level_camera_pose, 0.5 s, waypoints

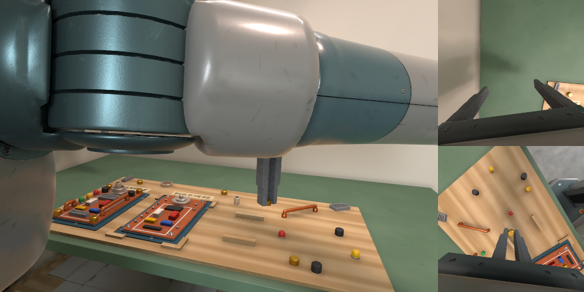R 116 246 615, 0 100 0, -88 1 -48, 17. L -475 216 1012, 0 100 0, 100 0 -5, 128. Base. Camera 328, 1 20 98, 100 -3 0
R529561404500600500412501452017 L381554503500600500600500495128 B500500500

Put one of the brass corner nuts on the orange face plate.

R475561399500600500452500412000
